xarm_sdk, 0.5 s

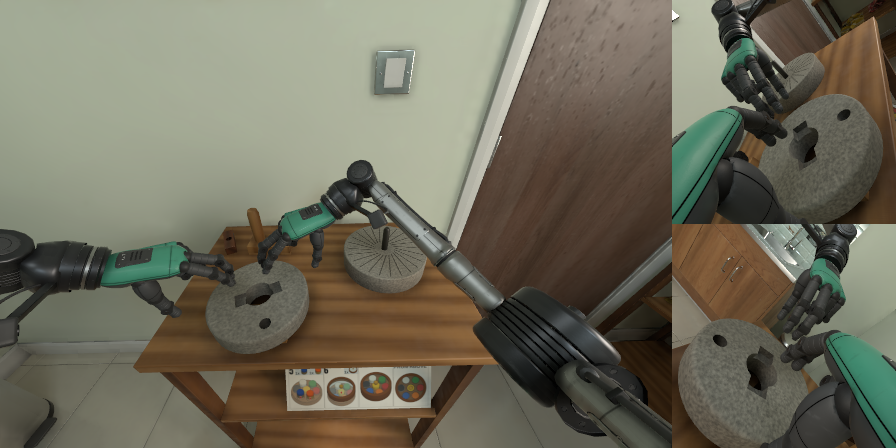R 492 147 109, -12 31 -94, -48 82 33, 89, tips 15 -5 124, 24 99 126, 6 99 125, -10 40 66, -21 39 60. L 401 286 110, 22 -25 -94, -52 79 -33, 90, tips 15 6 124, 24 -99 125, 6 -100 125, -10 -40 66, -22 -39 60. Base. Camera 175 11 437, 81 11 -57, 12 -99 -2
right.set_servo_cartesian([491.8, 146.6, 108.6, 161.0, 2.6, -150.7])
right.set_gripper_position(791)
right.move_thumb(14.9, -5.3, 124.2)
right.move_index(23.5, 99.1, 125.5)
right.move_middle(6.3, 98.9, 125.4)
right.move_ring(-9.8, 40.3, 65.8)
right.move_little(-21.4, 39.4, 59.7)
left.set_servo_cartesian([401.2, 286.3, 109.7, -160.6, 2.3, -145.7])
left.set_gripper_position(801)
left.move_thumb(14.8, 6.1, 124.3)
left.move_index(23.7, -99.2, 125.1)
left.move_middle(6.2, -99.6, 125.5)
left.move_ring(-10.0, -40.4, 65.9)
left.move_little(-21.6, -39.0, 59.7)
base.move(0.0, 0.0, 0.0)

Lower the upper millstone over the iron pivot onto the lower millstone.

right.set_servo_cartesian([482.7, 154.1, 55.7, 160.9, 2.6, -150.7])
right.set_gripper_position(792)
right.move_thumb(15.0, -5.3, 124.1)
right.move_index(23.7, 98.1, 125.8)
right.move_middle(6.2, 99.5, 125.8)
right.move_ring(-9.8, 40.4, 66.3)
right.move_little(-21.2, 39.5, 59.8)
left.set_servo_cartesian([417.0, 266.5, 56.8, -160.6, 2.3, -145.7])
left.set_gripper_position(802)
left.move_thumb(14.8, 6.6, 124.5)
left.move_index(23.7, -99.3, 124.9)
left.move_middle(6.3, -99.8, 124.7)
left.move_ring(-10.1, -40.7, 65.2)
left.move_little(-21.4, -39.0, 59.2)
base.move(0.0, 0.1, 0.0)
